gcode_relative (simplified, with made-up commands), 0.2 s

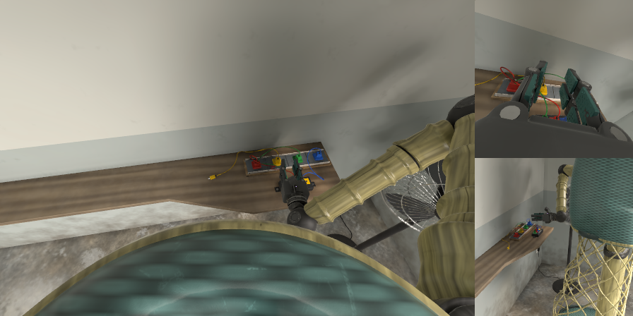R 567 -187 171, 98 0 -18, 0 -100 0, 35. Head 1 55. Camera 122 0 847, 58 1 -81, 2 -100 0

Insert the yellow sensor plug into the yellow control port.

G91 G1 X18.3 Y25.4 Z25.9 A-0.1 B7.8 C-6.2 S37.1
